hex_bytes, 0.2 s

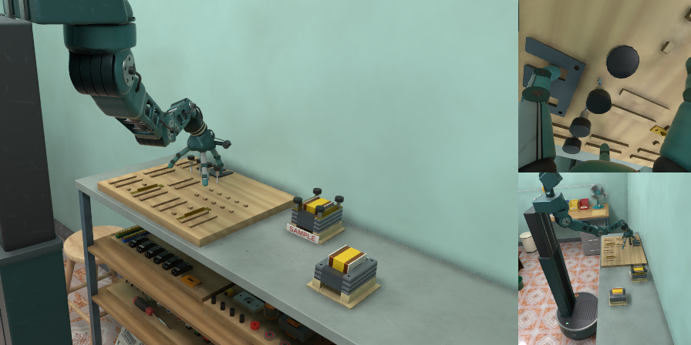R -166 623 1562, 0 100 0, -73 0 -68, 148, tips 0 -80 153, 99 57 134, -98 57 135. Base. Camera 665, 2 36 93, 100 -5 0

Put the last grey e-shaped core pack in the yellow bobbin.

8347FE800800800800000800800800800800800800800800800800800
